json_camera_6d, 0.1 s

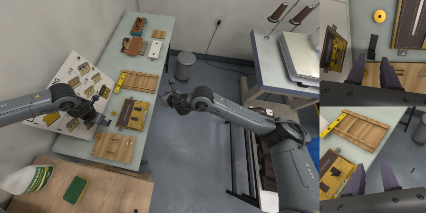R 21 -66 668, -34 -28 90, 88 -44 20, 34. L -325 88 673, 1 40 91, 95 29 -14, 33. Base. Camera 1551, 0 -41 -91
{"right": {"position": [0.021, -0.066, 0.668], "rotation": [-0.337, -0.856, -0.392, 0.878, -0.436, 0.198], "gripper": 0.034}, "left": {"position": [-0.325, 0.088, 0.673], "rotation": [0.322, -0.867, 0.381, 0.947, 0.291, -0.137], "gripper": 0.033}, "base": [0.000, 0.000, 0.000]}

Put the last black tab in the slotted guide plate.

{"right": {"position": [0.021, -0.067, 0.668], "rotation": [-0.338, -0.856, -0.392, 0.878, -0.437, 0.197], "gripper": 0.034}, "left": {"position": [-0.328, 0.093, 0.682], "rotation": [0.346, -0.858, 0.380, 0.938, 0.317, -0.139], "gripper": 0.033}, "base": [0.000, 0.000, 0.000]}
